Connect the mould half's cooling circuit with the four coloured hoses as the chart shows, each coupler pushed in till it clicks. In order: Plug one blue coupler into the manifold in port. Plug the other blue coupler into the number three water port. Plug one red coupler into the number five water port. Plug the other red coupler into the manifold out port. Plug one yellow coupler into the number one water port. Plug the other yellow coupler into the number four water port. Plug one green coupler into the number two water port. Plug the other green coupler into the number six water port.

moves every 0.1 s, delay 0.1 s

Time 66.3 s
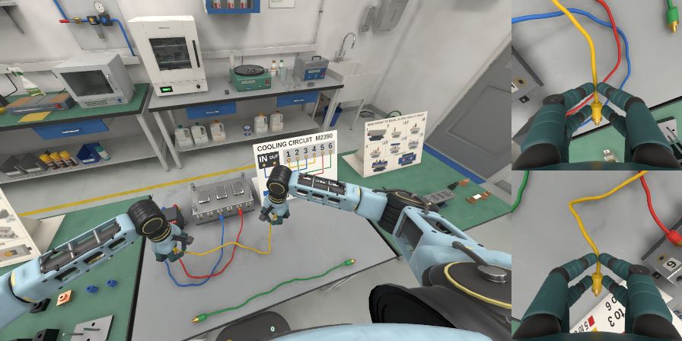C546 R517648331500600500419500558000t519494632i519510631m481513630r481488630e588587298 L434649302501600500478500402001t519507632i519490631m481487630r481513630e387582241

R462499497500478501500 L498499513501525501500
R465499497501478500500 L501499512501525501500
R467499496501478501500 L503499512501525500500
R468499496501479501500 L504499511500525500500
R468499497500479501500e471496509 L504499511500525500500
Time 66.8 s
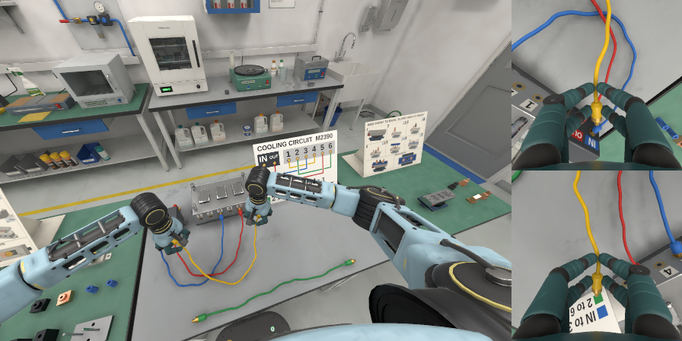C546 R502648330500600500405500531000t519494632i519510631m481513630r481488630e575589302 L433649307500600500445500416001t519507632i519490631m481487630r481513630e389582245

R468499497500479500500 L504499511500525500500
R468499497500479500500 L504499511500525500500
R468500496500478500500 L504499512501525500500
R467501497501478501500 L504499511501525500500
R468505498501478501500 L504499511501525500500
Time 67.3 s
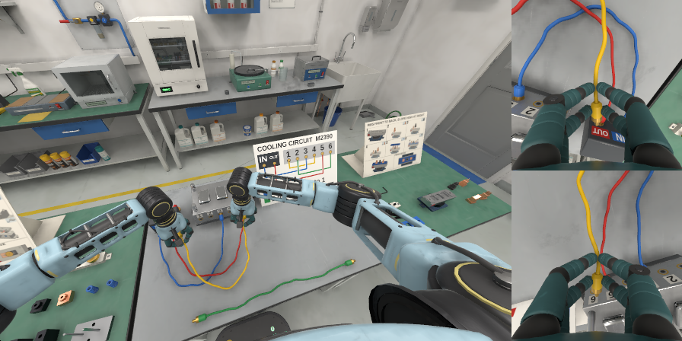C546 R489649329500600499400500501000t519494632i519510631m481513630r481488630e563588305 L435649312500600499420500441001t519507632i519490631m481487630r481513630e391581249

R470510501501480501500 L504499511500525500500
R476520503500483500500 L504499509500522500500
R483528506500487500500 L503500506500517500500
R490532507500492501500 L503500503500511500500
R495531507501495501500 L502500501500507500500
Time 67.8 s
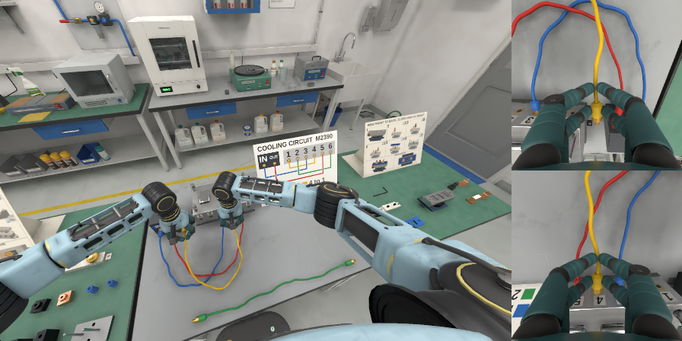C546 R478656330500600499403500476000t519494632i519510631m481513630r481488630e551588305 L436649316500600499405500468001t519507632i519490631m481487630r481513630e394581253

R498522505 L501500499
hold
hold
hold
hold
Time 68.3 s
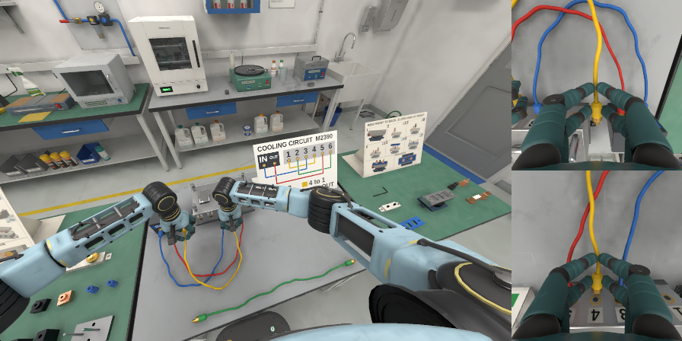C546 R477663332499600500404500473000t519494632i519510631m481513630r481488630e546590303 L436649316501600499404500472001t519507632i519490631m481487630r481513630e394581254

hold
R501499499500500500500
L502499499
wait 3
R502501503500498500500
R502501507500497500500
R501501509500497500500
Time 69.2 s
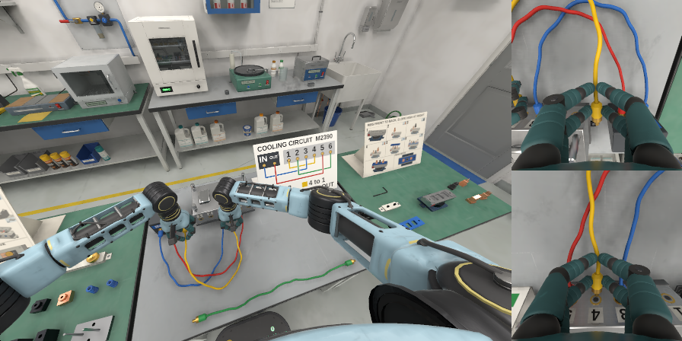C546 R477663332500600500404500472000t519494632i519510631m481513630r481488630e546590303 L436649316500600499404500472001t519507632i519490631m481487630r481513630e394581254

R500500509 L501499500
R499500508
R499499507
L501499499
R500499503
